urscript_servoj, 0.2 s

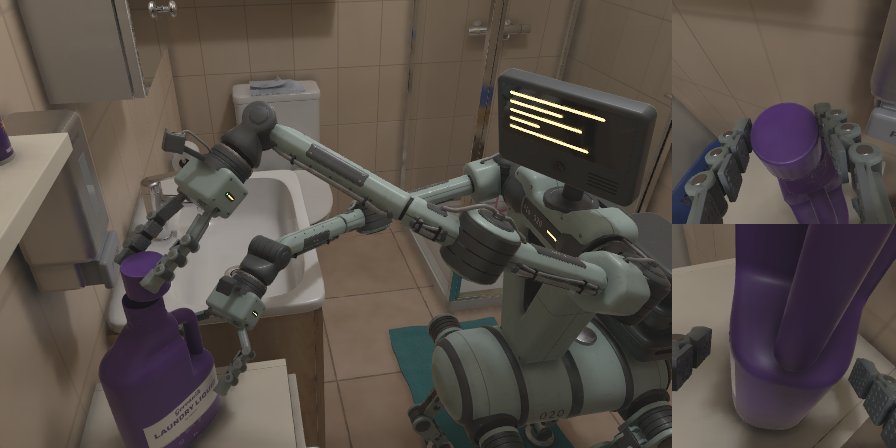R joints 77 0 -59 54 -119 44 -1, 811 187 82, 60 64 -47, 73 -68 0, 116. L joints 118 11 -94 43 -125 85 62, 828 221 336, 69 50 -53, 58 -81 0, 56. Torso joints 222. Camera 674 787 748, -14 -82 -55, -99 17 0
servoj([1.3478, -0.0035, -1.0301, 0.9380, -2.0735, 0.7671, -0.0182]) # right
rq_move(1) # right
servoj([2.0528, 0.1887, -1.6427, 0.7434, -2.1845, 1.4804, 1.0783]) # left
rq_move(131) # left
set_torso([0.222])

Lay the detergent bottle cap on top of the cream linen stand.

servoj([1.3175, 0.0910, -1.0347, 1.1056, -2.1095, 0.8084, 0.0647]) # right
servoj([2.0675, 0.2705, -1.6342, 0.8906, -2.1781, 1.5052, 1.1048]) # left
rq_move(153) # left
